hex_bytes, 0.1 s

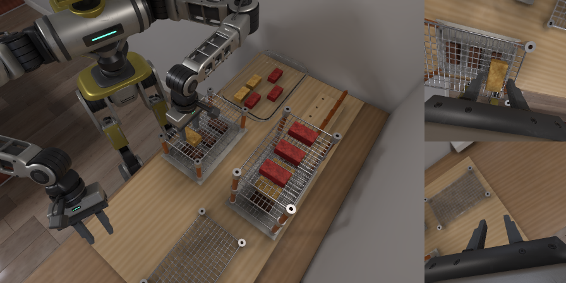R -281 642 140, 25 87 -44, -87 0 -49, 36. L -79 649 444, -1 100 0, -62 -1 -78, 48. Base. Camera 828, -1 85 53, 100 1 0

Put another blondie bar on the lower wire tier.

800800800800800800AC57FF76975180080189E8FC800800800
